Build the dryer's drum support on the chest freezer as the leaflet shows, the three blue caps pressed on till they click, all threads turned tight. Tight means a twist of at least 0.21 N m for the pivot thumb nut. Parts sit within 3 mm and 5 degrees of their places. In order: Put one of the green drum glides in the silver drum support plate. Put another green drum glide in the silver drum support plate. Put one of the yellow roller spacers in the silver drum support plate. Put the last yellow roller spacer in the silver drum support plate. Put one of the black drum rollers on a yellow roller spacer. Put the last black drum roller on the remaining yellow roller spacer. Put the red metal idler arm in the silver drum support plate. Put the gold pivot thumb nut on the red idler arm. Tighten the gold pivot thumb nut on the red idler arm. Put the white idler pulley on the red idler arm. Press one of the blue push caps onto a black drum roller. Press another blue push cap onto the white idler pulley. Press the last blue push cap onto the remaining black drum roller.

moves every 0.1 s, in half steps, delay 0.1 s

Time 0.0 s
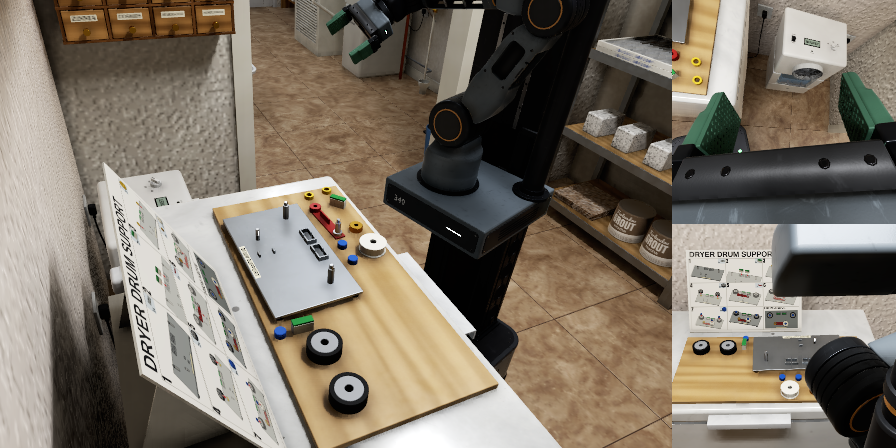C535 R511585552422557476448460576094e610549505

hold
R498500499
R496506494499498497500
R491514482498492495500
R486522469497488492500
R481530456494484489500
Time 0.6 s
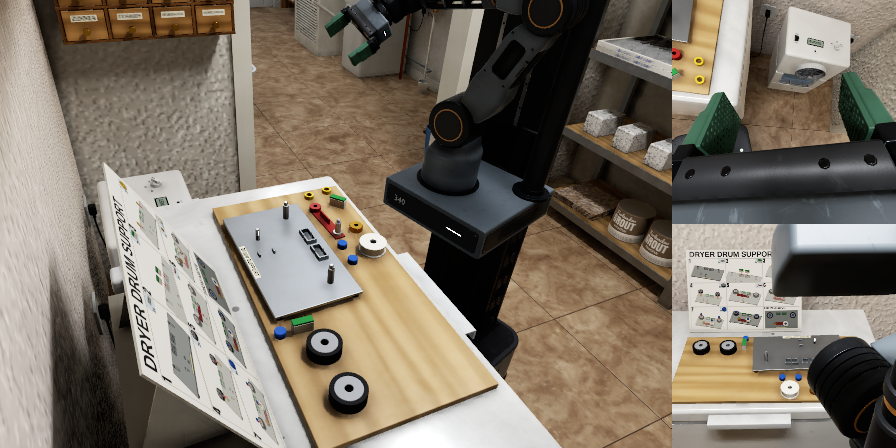C535 R510586551423559474445462575094e610548507

R481538442494480484500
R480544431495476482500
R483550419496474480500
R487556410498470477500
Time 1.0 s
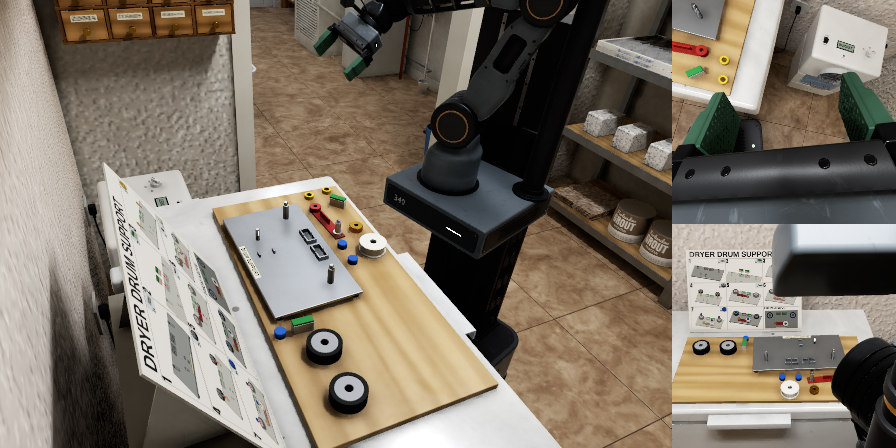C535 R505594539435565462432471567094e609546516

R496558405500468476500
R505560401502468477500
R513558398506468478500
R520556401507468481500
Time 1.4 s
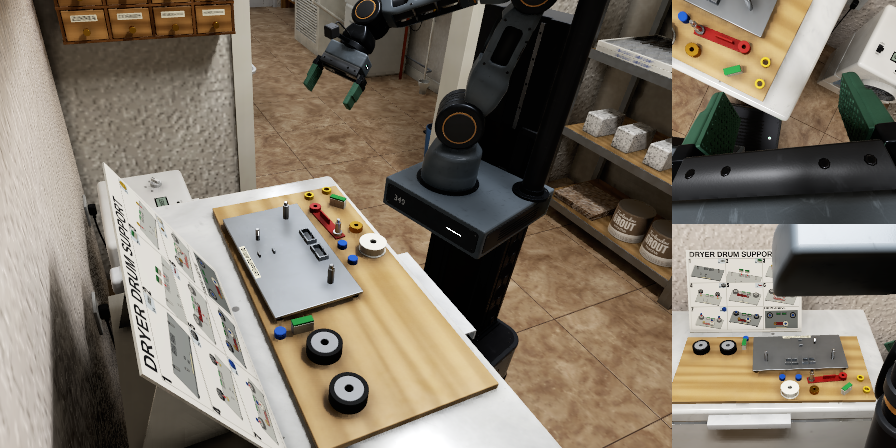C535 R504606519457575450415484550094e604543526

R526554411507470481500
R533550420508472484500
R532542431507476486500
R531534444507480490500
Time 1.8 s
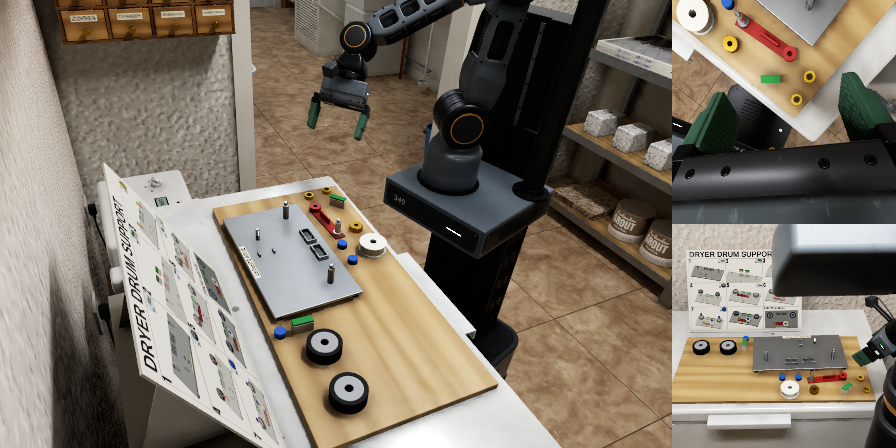C535 R509618499479582447404494529094e595541532

R525528456506484492500
R520520472503488493500
R509508485
R504502495500498500500
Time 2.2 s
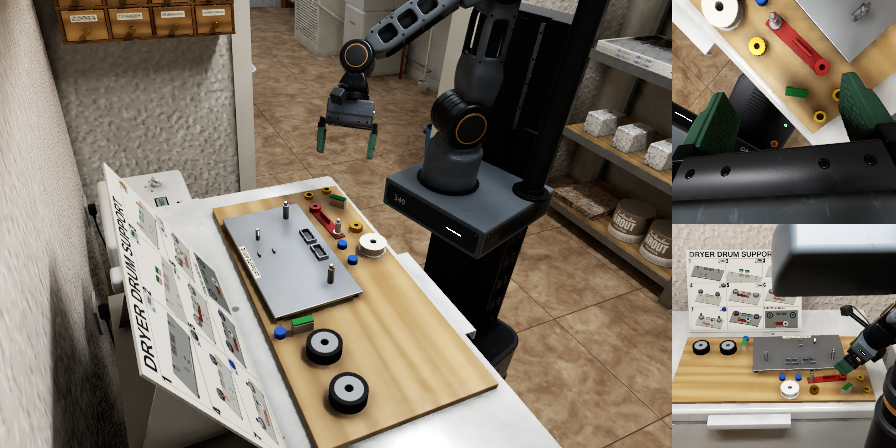C535 R514624489491586449401500517094e590540532

hold
hold
R497500501500500500460
R497500501498500499460
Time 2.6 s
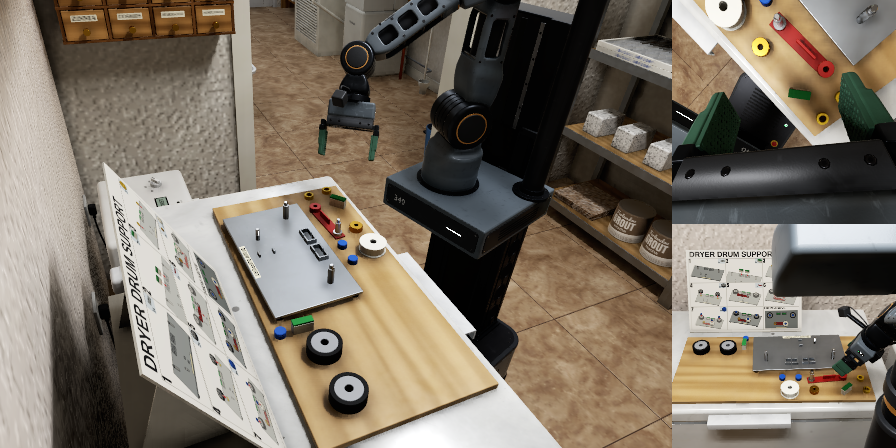C535 R515625489492586449401500516094e590540533

R500500500498500499460
R500500500500500500461
hold
hold
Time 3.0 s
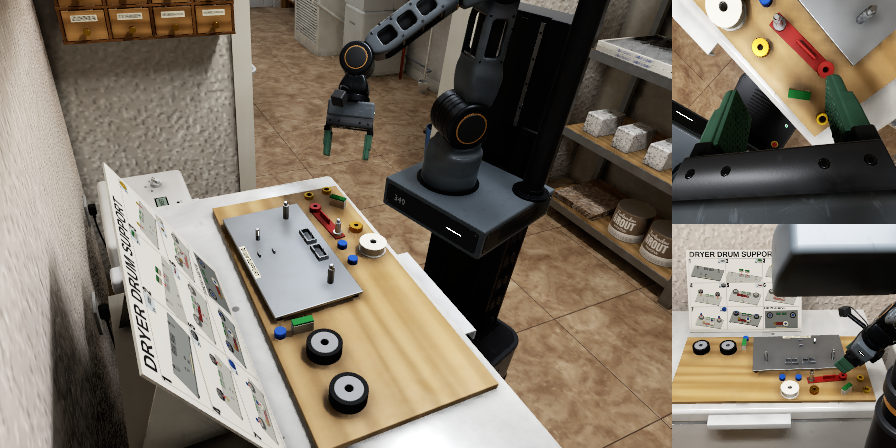C535 R515625489492586449401500516066e590540532

hold
hold
hold
R500486500503494504500
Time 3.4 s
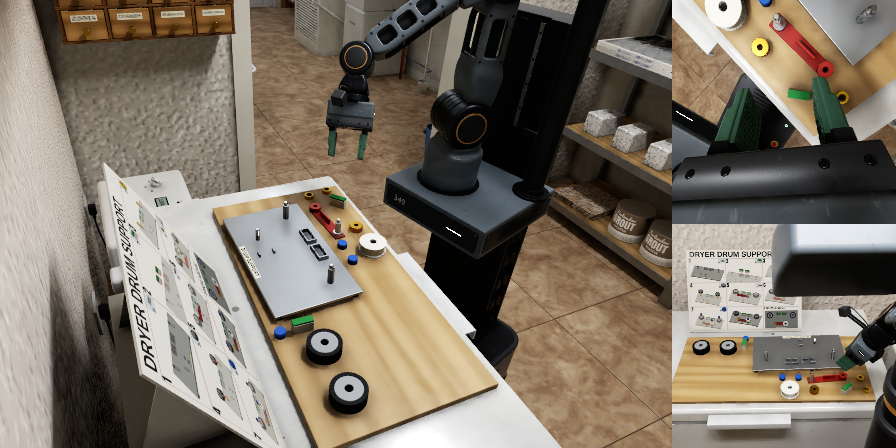C535 R514625489492586449401500516050e590540532

R499474502505486509500
R496476503509472518500
R491486505515460525500
R491498505520452527500
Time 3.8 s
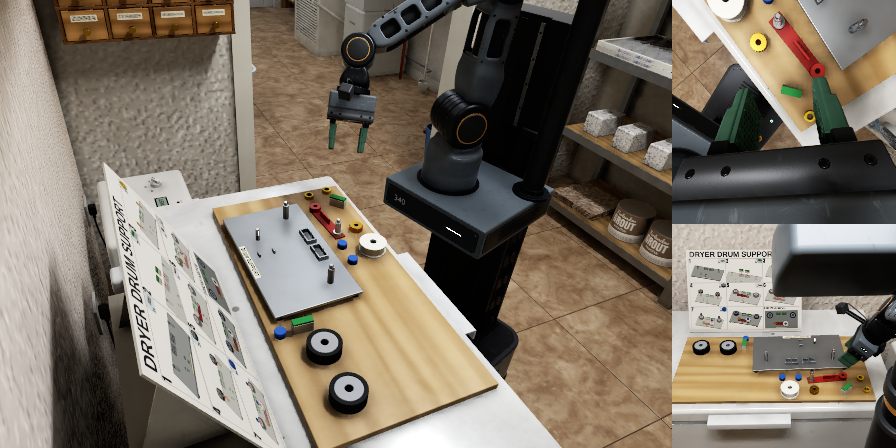C535 R514620489491587452401490501050e592540533

R493506506525446527500
R495512506526440525500
R496516505527436524500
R497518505528430524500
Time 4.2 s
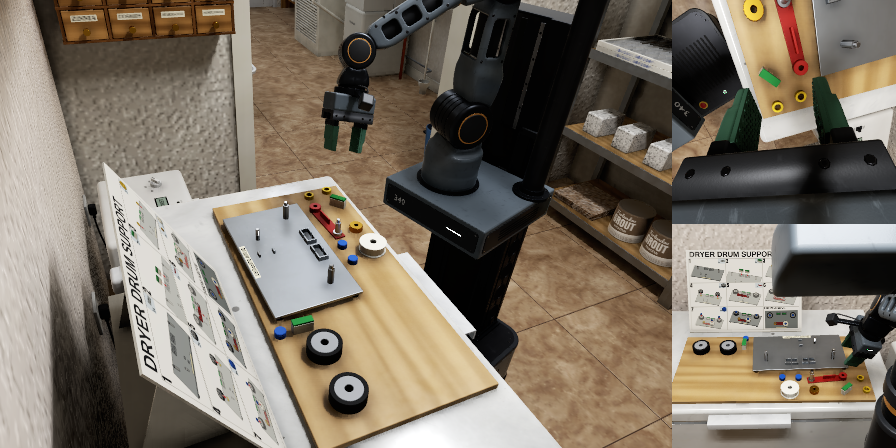C535 R513622491491593465413475458050e590540533

R497516505530426525478
R499516506531420523500
R499516506534416522500
R498516504534414521500
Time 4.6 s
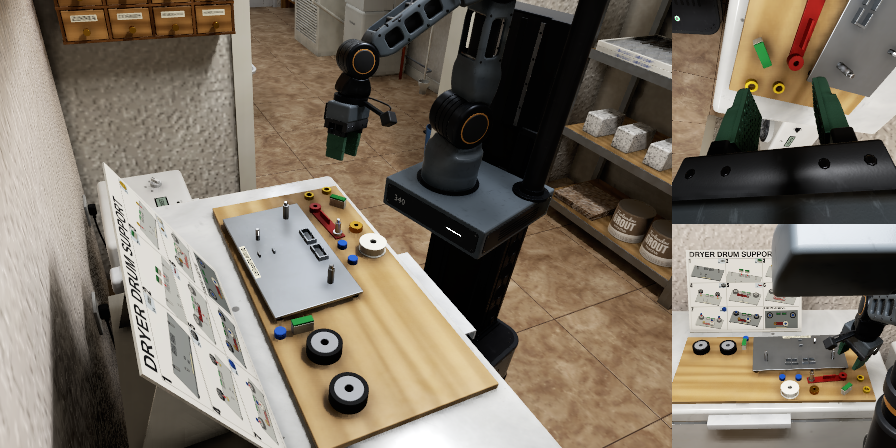C535 R512626492489598481456478413049e587540532

R498516504535410519500
R497516505537408515500
R497516505538408513500
R498516504537410511500
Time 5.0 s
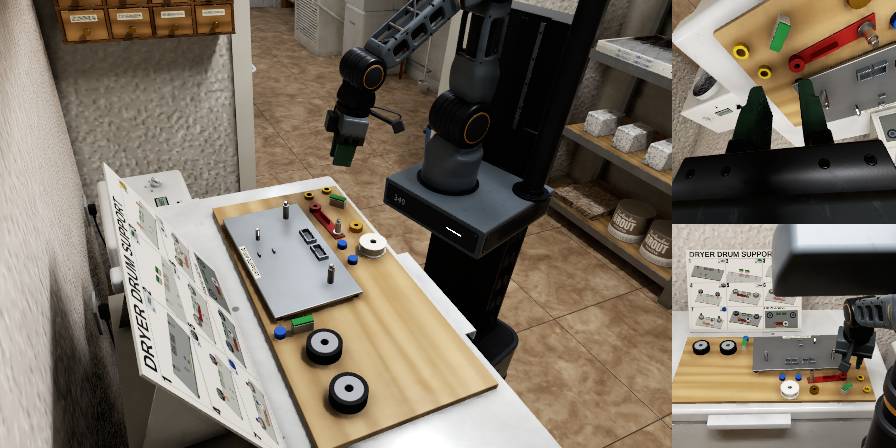C535 R511629493482598499523503403028e585540531

R498514504538412509500
R496514503539414507500
R496514503539418505500
R498512504539422503500
